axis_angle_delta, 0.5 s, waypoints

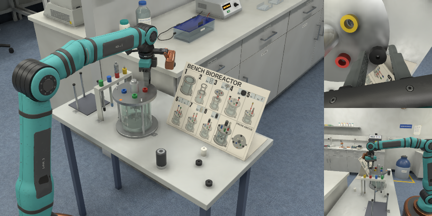R 692 253 203, 0 0 -100, 64 77 0, 35. Camera -20 -1125 1072, 41 73 -55, 86 -51 -3

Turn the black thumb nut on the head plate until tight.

position: 0.0 -0.1 0.0; rotation: 0.00 0.00 1.00 73.6
